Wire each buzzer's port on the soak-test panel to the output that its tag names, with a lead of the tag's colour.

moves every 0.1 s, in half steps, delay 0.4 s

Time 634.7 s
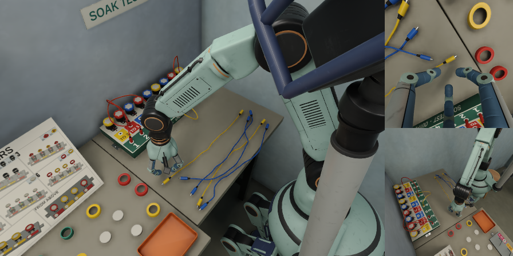C549 R472684358498600498404499528035t500473647i521512647m477513646e539564351

hold
R501506496
R501512490
R503520484
R505528480502502501500
R503530484
R502528488
R502520494
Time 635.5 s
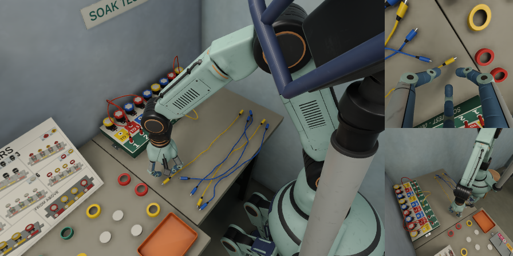C549 R472685357498600498404499527035t500473647i521512647m477513646e538564351

R501512498
R500506500
hold
hold
hold
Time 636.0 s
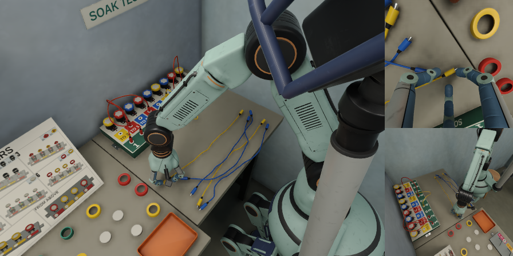C549 R472692354498600499404498528035t500473647i521512647m477513646e534566351

Rt500501500m501500500
hold
hold
Rt500501500
Rm501499500
hold
Rt500501500
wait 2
R500508500t500513500m507496501
R500514500
R500512500m508495501
Ri500501499m507496499
Rm507496499
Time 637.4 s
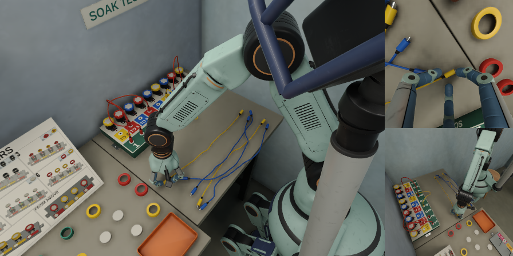C549 R472693354498600499404498528032t500476647i521512647m479512646e534567351

Rm509495498
Rt500501499i499500500m510494497
Rt500502499i498500500m510494496
Rt500503498i498499500m509494495
Rt500504498i499499501m507495495
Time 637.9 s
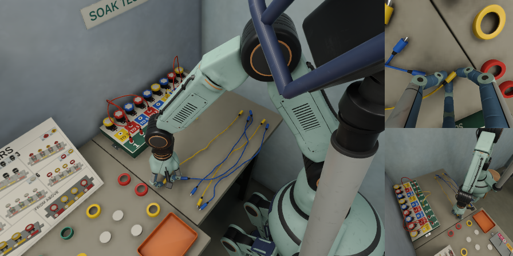C549 R472695354498600499404498528018t500488647i522513646m488507647e533567351

Rt500506498m503495496
hold
R500502500498500499500
R500502500495500502500
R500500500490500509500
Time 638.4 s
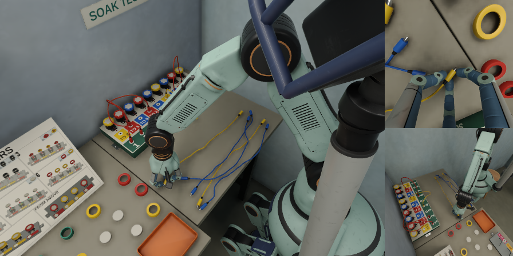C549 R473695354498600499404498528015t500487647i521513647m493506647e532567351

R502500501483500518500
R505498504477500524500
R504498506476500528500
R504500506474500527500
R504500506474498527500
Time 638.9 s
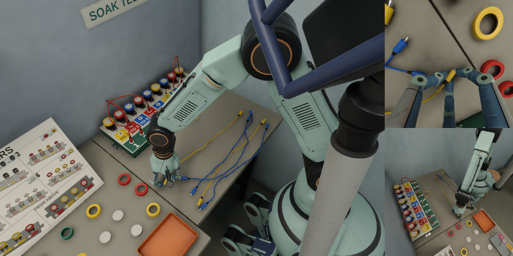C549 R473695353495600495404497528015t500488647i521513647m492506646e534567352

R505500504473498529500
R503500503473500529500
R502500505473500529500
R502500505473500529500
R503500503473500529500
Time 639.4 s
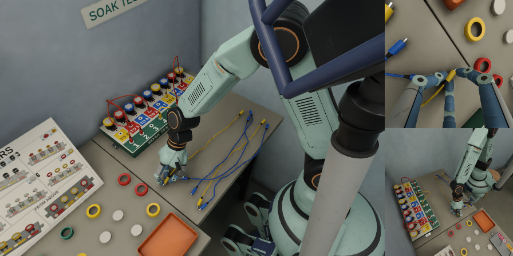C549 R473694354472592473407481531015t500488647i521513647m492507646e539565357

R503500503473498529500
R502500505476498528500
R501502504480500521500
R501502503487500513500
hold
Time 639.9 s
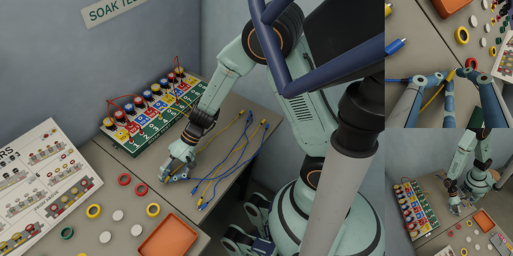C549 R474694354450572452414466538015t500488647i521513647m492506646e537569366

R500500500499500502500
hold
R501500498
Rt500500499i492495499m497499501
Ri492494500m495499502
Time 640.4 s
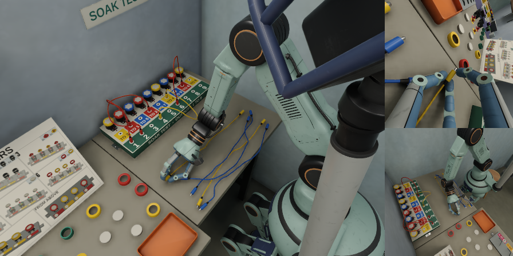C549 R474693355440555442420458543015t500488647i521513647m492506646e533576374

Rm494498502
Rt500503498
Rt500505498m500499500
Rt500505498m503501499
Rt500505500
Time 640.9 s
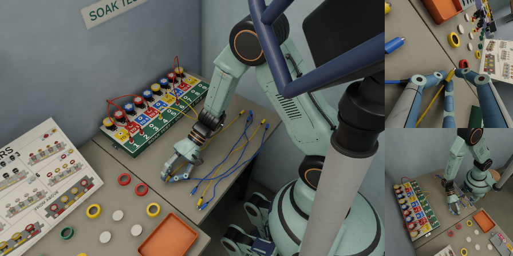C549 R474693355440555442420458543015t500487647i518511648m489506647e533576374

hold
hold
hold
hold
hold
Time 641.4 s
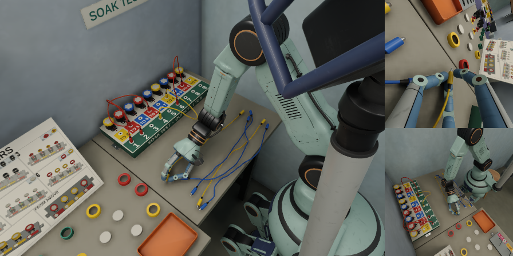C549 R474693355440555442420458543011t500491646i516510649m488506647e533576374

hold
hold
Rt500499500i495497498m503498500
R500498500m505497500
R500494500t500501500i494496497m502499499
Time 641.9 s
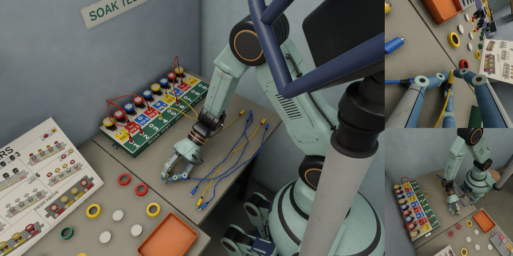C549 R474693355440555442420458543011t500491647i516510649m489506647e533576374

R500488500t500510495i485491492m510495493
R500482500t500518490i476486485m519490486
R500478500t500522486i471482479m524486481
R500474500m521487484
R500472500t500514492i479484485m513492491
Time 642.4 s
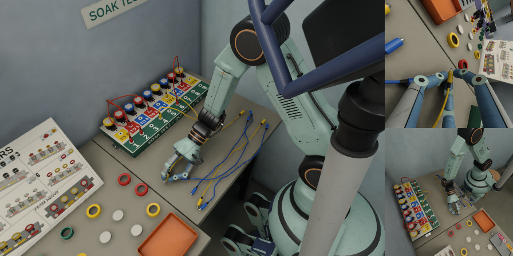C549 R474692355440555442420458543010t500490647i515509648m490505647e534575374

R500474500t500513493m511493493
R500480500
R500488500
R500494500
R500496500t500514492i480483486
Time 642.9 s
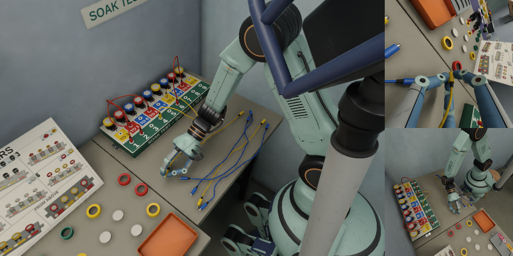C549 R474686355440555442420458543004t500493645i514509648m494503644e538571371

hold
hold
hold
R494492504506500496500
R489480509514500490500
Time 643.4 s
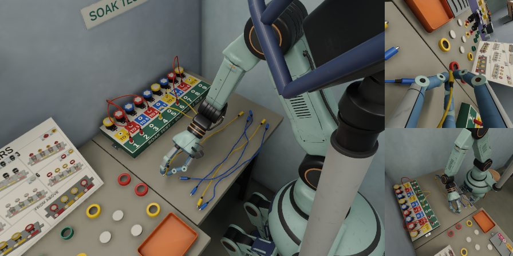C549 R474683355440555442420458543004t500493646i514509648m494504645e540569369

R480464516522502484500t501514492i480483485m511492493
R470450526527502482500
R460436537530502481500t501514492i480482485
R451422544530502481500t501514492
R448416548530502481500t501514492
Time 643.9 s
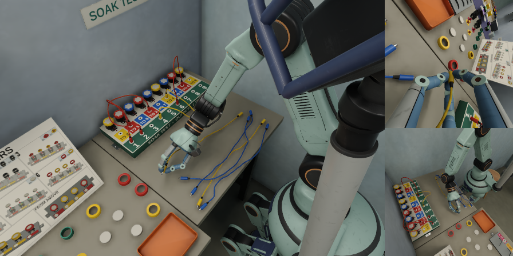C549 R472681356443562446418459540004t500493646i514509648m494504645e542567367

R445418551530502481500t501515492m510492493
R441426554528502480500
R440432558528502480500t501516491i478483484m511491492
R434440564530502481500t501518488i475482481m514489490
R429452566529502483500t501520487i473481479m516488488
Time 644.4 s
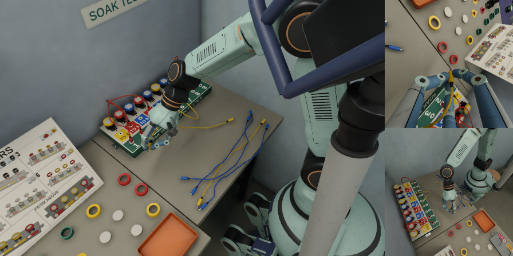C549 R460662368455583467412465531004t500493646i515507648m494504645e551559356

R425474571529502483500t501521486i472480477m517487487
R423498571530502481500t501520487i471480477m516487487
R427528566530502481500t501520487
R437556554529502483500t501520487m515487488
R456582536529502484500t501520487
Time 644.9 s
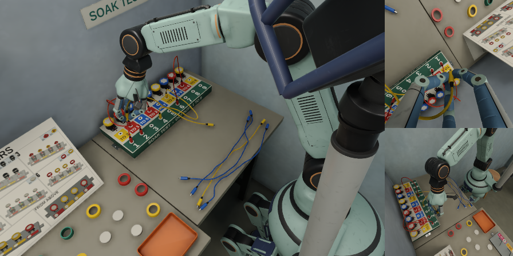C549 R443646385472596491406474523004t500493646i515507648m495504645e541564358

R473596516526500486500t502520487
R485590506516500491500t502520487
R491576501508500496500t502520487m514487488
R497554503t502520487
R499532502t502520487m514487489
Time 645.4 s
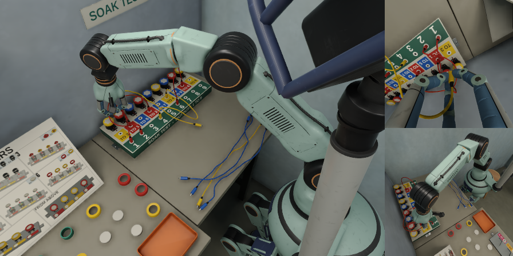C549 R427659400489598517403486519004t500493646i515507648m495504645e518584362

R500514500t502520487
R500504500t502520487
Rt502520487m513487489
Rt502520486
Rt502520487
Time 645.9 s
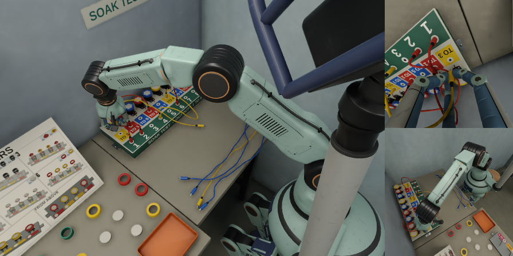C549 R426675401492597523403488519004t500493646i515507648m494503645e512591362

Rt502520487m513487490
Rt502520487
Rt502520487
Rt502520487m512487490
Rt502520487i470480476
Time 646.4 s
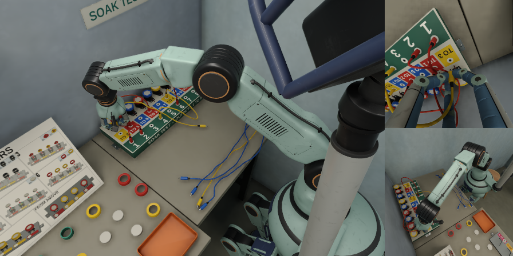C549 R426675401492597523403488519004t500493645i515507648m494503645e512591362

Rt502520486
Rt502520486
Rt502520486
Rt502521487
R500504500t503521487m511488491
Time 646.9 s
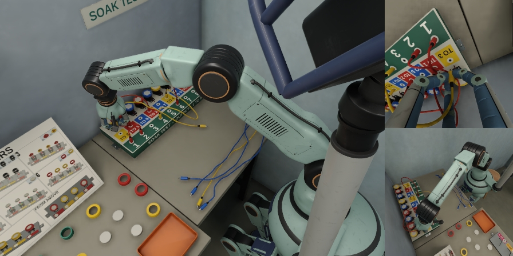C549 R426675401492597523403488519004t500493645i515507648m494503645e512591362

R500510500499500502500t503521487
R500520500t503521487
R501528498501500503500t503521486
R501530498t500519488i471484479m522488482
R501526498501500503500
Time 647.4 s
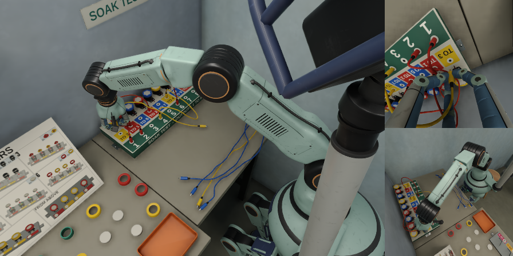C549 R426675401492597523403487519004t500493645i514507648m494503645e511591362

R500522500
R500518500
R500518500
R500518500
R500518500
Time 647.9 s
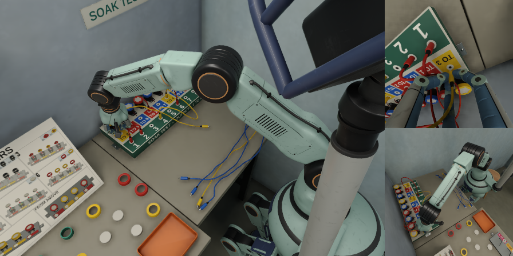C549 R426682401490597523403485519003t500493645i514508648m495503644e511592362

R500520500
R500522500
R500522500
hold
hold
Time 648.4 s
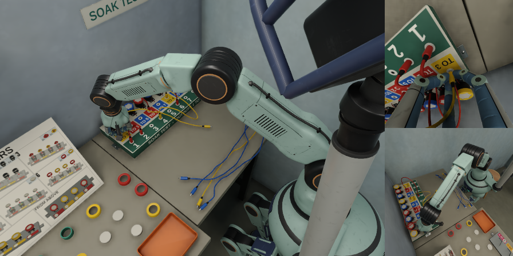C549 R426685401489597523403485518002t500494644i514509648m495503644e510593363

R501522503492500504500
R502522505487500508500
R502524505487500508500
R501526503488500504500
R499526502493498502500
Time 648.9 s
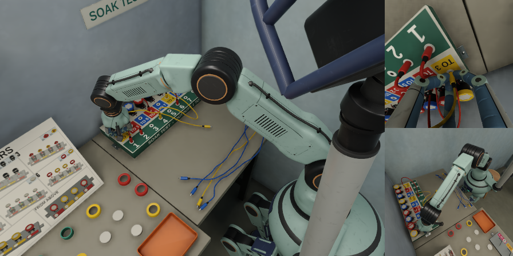C549 R426686401488597523403484519002t500495644i513510648m495503643e510593363

hold
R500524500499500497500
hold
hold
R500524500504500501500
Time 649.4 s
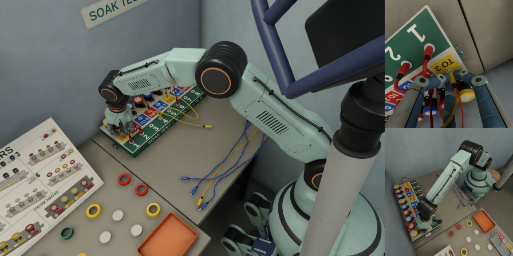C549 R426686401482597514404479520003t500495644i513510648m495504644e513591366

R501524498505500504500
R501526498505500504500
R500526500506500502500
hold
hold
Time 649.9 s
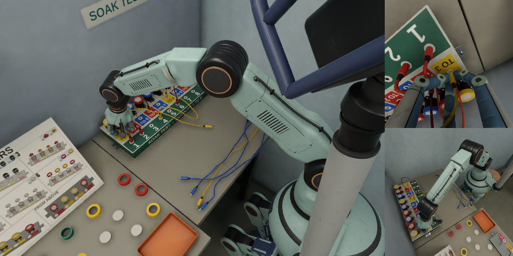C549 R426686401480597515405477520003t500495644i513510647m495504644e513591365

R497526501499500497500
R497526501496500494500
hold
R497528501498500495500
Rm520488484
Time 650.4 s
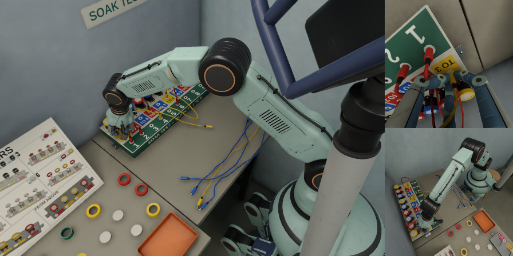C549 R427686401477596517405474519003t500495644i513510647m495504643e515588365

hold
hold
R499520502
R500512500501500498500
R498502499500500500500
R498496499
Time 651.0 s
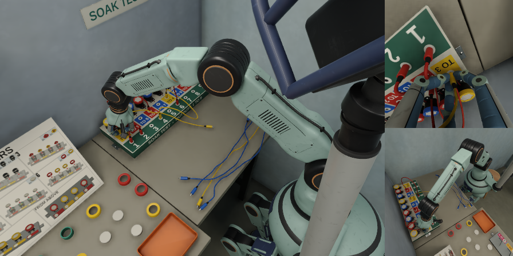C549 R426687401479597515405476520003t500495644i512511647m495504643e514590365

R500496500
R501496498t500515492i474483482m518489488
Rt500513493i477484484m516490489
Rt500515491i475483482m517489487
Rt500517490i473482480m520488485
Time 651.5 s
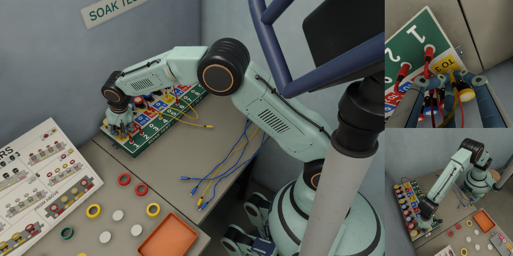C549 R426686401479597514405477520003t500495644i513510648m495504643e514589365

Rt500518489i471481478m521488484
Rt500517489i472482479m520488484
Rt500511493i478485485m514492490
Rt500499499i491493494m501499498
Rt500490501i500498498m492504502
R500498500t500488502i501499499m490506503
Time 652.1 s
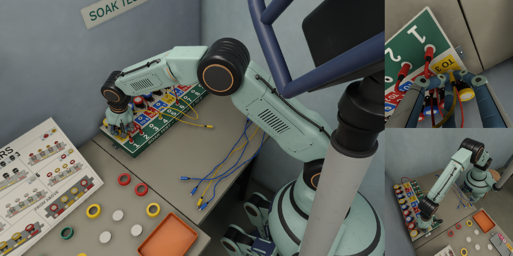C549 R427686401479597515405477520003t500494645i513510648m495504644e515589365

Rt500489502i501499498m490507503
Rt500492502m495503502
Rt500494501
hold
hold
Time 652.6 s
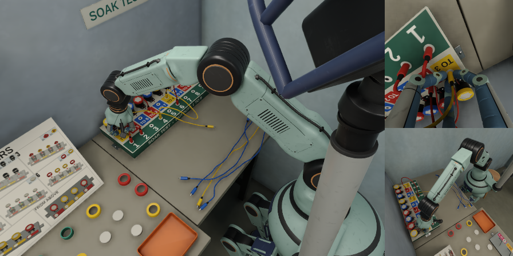C549 R426686401479597515405476520015t500485646i515509647m488507646e514589365

R500502500498500499500t500501500i497498499m505497498
R498498499491500489500t500507498i491495496m510494495
R494492498484500478500t500512495i485491492m516491491
R492490497482500473500t500508497i489493494m509495495
R494488498483500475500t500500501i497498499m501500500
R497488497489500483500t500495503i502502501m496504503
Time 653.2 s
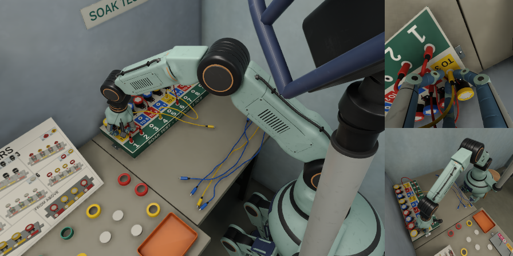C549 R426685401481597513404478520018t500482646i515509646m486508646e514589365

hold
Ri502501501
Rt500498501i502501501m496502501
Rt500499500
hold
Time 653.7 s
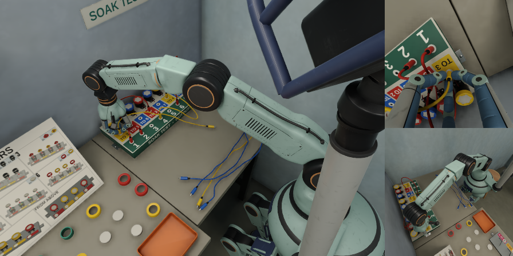C549 R426683400500600500402500521011t500486646i512507645m490506645e506605369

Rt500506500i496498500m504497500
Rt500505500m505497500
Rt500505500i496497500
Rt500505500i496497500m505497500
Rt500501500i499499500m501499500
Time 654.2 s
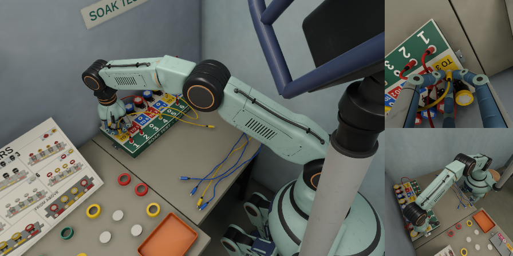C549 R426683400500600500402500521017t500483647i514509646m485508647e505605369

Rt500508496i490494494m511494494
Rt500516490i480489486m520489485
Rt500521486i474485479m526485478
Rt500520487i475486481m525486480
Rt500519488
Rm524486481
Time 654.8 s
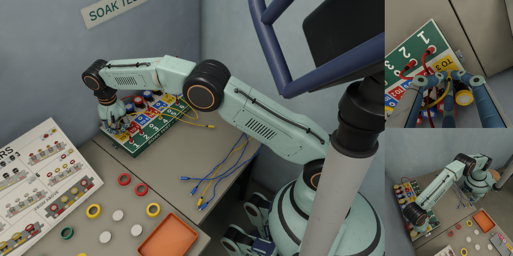C549 R426683400500600500402500521006t500489647i510506647m490505647e506605369

Rt500513492i481489487m518490487
Rt500513493i482490488m517490488
hold
R500502500
R500508500
R500512500
R500518500t500516491i480489486m520489486
R500520500t500518489i478487484m522488484
Rt500519488i476486482m524487482
hold
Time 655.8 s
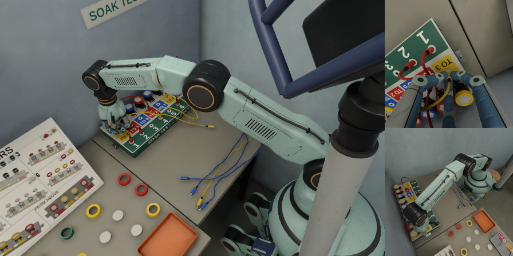C549 R425684400500600500402500521005t500490646i510506646m491505646e505605369

Rm525487482
hold
R500510500
R500502500
R498498499500500500500
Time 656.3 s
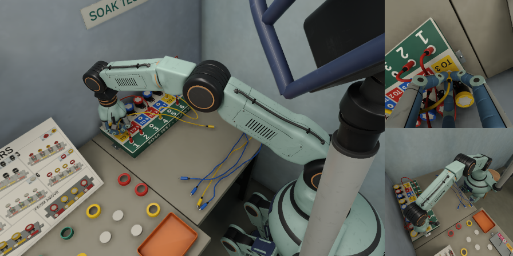C549 R425685400500600500402500521004t500490645i509506645m491504646e505606369

hold
R501498498t500514493i482489488m519491488
Rt500513493i483489489m518492489
hold
Ri483489488
hold
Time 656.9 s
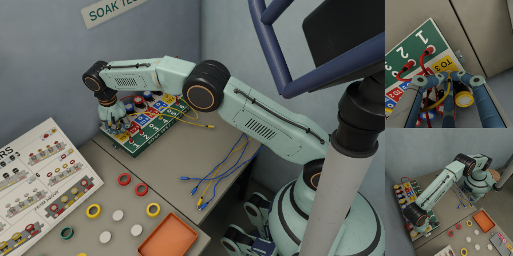C549 R425684400500600500402500521004t500490645i509506646m491504646e505605369

R500498500
hold
hold
hold
hold
R500496500
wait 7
R501494498
hold
Ri483488488m519492488
R500494500
Rt500514492i482488487m520492487
Rt500499498i497498496m504499496
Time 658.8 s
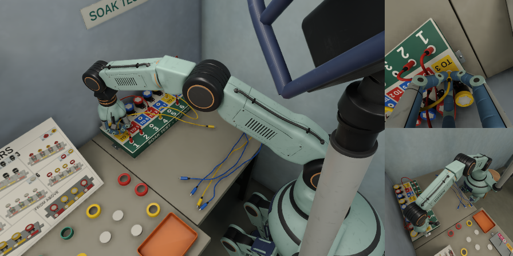C549 R425684400500600500402500521005t500490646i509506646m491505646e506605368

Rt500493498i506503499m494503499
Rt500493498
Rt500492498i505504499m494503499
Rt500489501i507504500m494504499
Rt500493502i509505501m492505501
Rt500496503i507504502m492505502
hold
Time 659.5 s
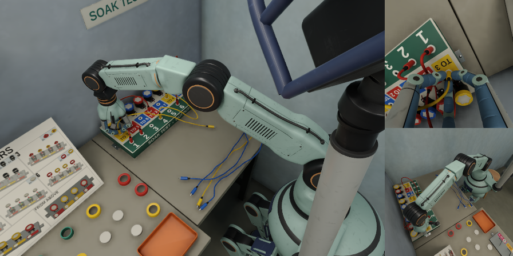C549 R425683400500600500402499521014t500484644i513507645m488506645e506605368

hold
hold
hold
hold
R500502500
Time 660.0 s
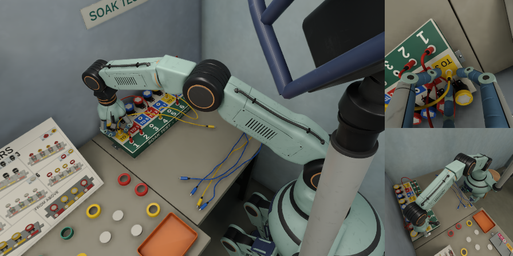C549 R425683400500600500402500521034t500475646i522513646m478512646e506605368

R500504500
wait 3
R501490498
R503476499
R505458498
R507444498
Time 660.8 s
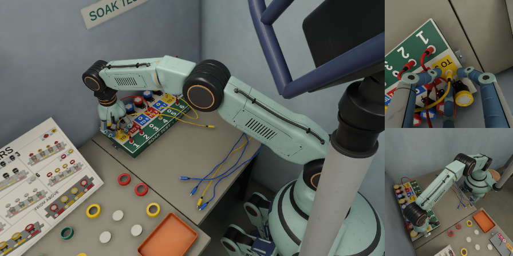C549 R425684400500600500402500521035t500475647i523513646m477513646e505605368

R510436497
R508434496
R505450498
R504472499
R502488501
